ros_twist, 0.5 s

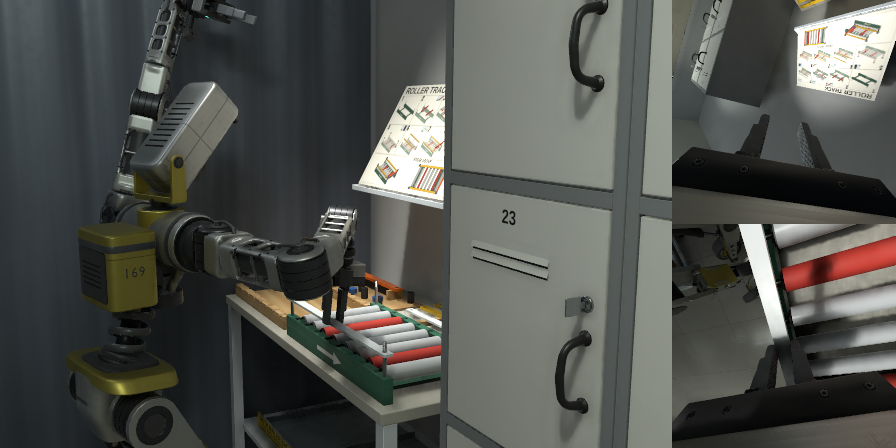R 249 -347 103, -10 2 -99, 96 -26 -11, 20. L 312 43 757, 40 -87 -28, 88 45 -13, 41. Camera -725 -1499 551, 64 75 -16, 76 -65 -1

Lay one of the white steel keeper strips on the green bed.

right_twist: {linear: {x: -0.001, y: 0.001, z: -0.006}, angular: {x: 0.00, y: 0.00, z: 0.00}}
right_gripper: {position: 0.000}
left_twist: {linear: {x: 0.000, y: 0.000, z: 0.000}, angular: {x: 0.00, y: 0.00, z: 0.00}}
left_gripper: {position: 0.041}
